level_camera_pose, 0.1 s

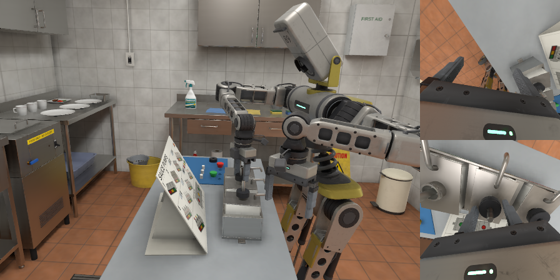R 130 453 1055, 0 100 0, 44 0 -90, 53. L 210 375 696, -1 100 0, -67 0 74, 110. Base. Camera 607, 1 29 96, 100 -2 0
R532613514500600500544500410053 L553594424499600500433500574110 B500500500

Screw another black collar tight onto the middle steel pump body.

R532613514500600499575500433040
